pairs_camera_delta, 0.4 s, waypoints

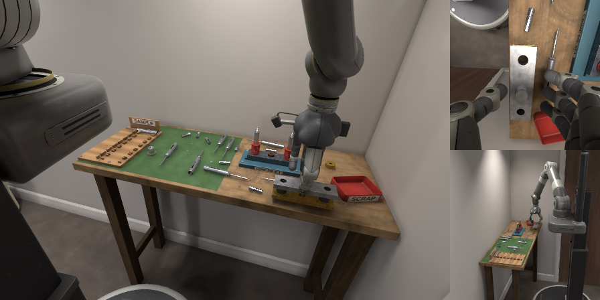R 205 62 577, -2 86 51, 28 -49 83, 58, tips 0 -41 176, 30 39 178, 0 39 178, -30 40 178. Base. Camera 1254, 2 -86 -51

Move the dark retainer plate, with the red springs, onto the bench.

position x=-20 y=-111 z=+25 rotation rx=-0.1 ry=-0.2 rz=+0.2 grip=-3 thumb thumb_x=+0 thumb_y=+2 thumb_z=+0 index index_x=+0 index_y=-1 index_z=+0 middle middle_x=+0 middle_y=-1 middle_z=+0 ring ring_x=+0 ring_y=-1 ring_z=+0 | base forward=+0 left=+0 turn_left=+0.0
